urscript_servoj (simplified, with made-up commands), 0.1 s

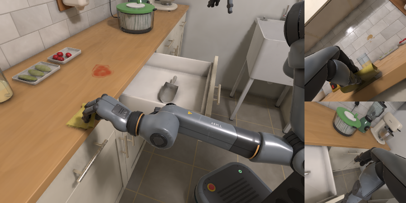R joints 84 45 -54 101 -119 95 -112, 530 17 393, 0 0 -100, 100 0 0, 96, tips 17 -13 122, 29 106 124, 6 107 125, -18 107 121. L joints -31 -2 41 119 14 -6 5, 296 656 195, 57 56 -60, -42 -42 -80, 0, tips 16 -37 125, 24 -51 125, 6 -50 126, -13 -48 121. Torso joints 671. Camera -120 679 570, 68 -36 -64, -44 -90 3
right: servoj([1.4714, 0.7837, -0.9393, 1.7704, -2.0728, 1.6586, -1.9606])
right: rq_move(0)
right: set_thumb([0.017, -0.013, 0.122])
right: set_index([0.029, 0.106, 0.124])
right: set_middle([0.006, 0.107, 0.125])
right: set_ring([-0.018, 0.107, 0.121])
left: servoj([-0.5384, -0.0277, 0.7091, 2.0764, 0.2528, -0.0988, 0.0946])
left: rq_move(255)
left: set_thumb([0.016, -0.037, 0.125])
left: set_index([0.024, -0.051, 0.125])
left: set_middle([0.006, -0.050, 0.126])
left: set_ring([-0.013, -0.048, 0.121])
set_torso([0.671])

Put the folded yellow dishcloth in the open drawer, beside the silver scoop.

left: servoj([-0.5286, 0.0053, 0.7286, 2.1999, 0.2217, -0.3959, 0.1570])
left: set_thumb([0.018, -0.056, 0.119])
left: set_index([0.023, -0.044, 0.122])
left: set_middle([0.006, -0.044, 0.123])
